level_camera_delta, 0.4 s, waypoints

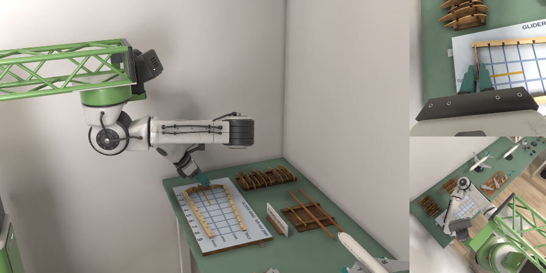R -39 790 1416, 57 80 17, 30 0 -96, 13. Base. Camera 841, -2 39 92, 100 5 0

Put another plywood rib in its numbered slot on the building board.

R534469543492477518500 B500500500
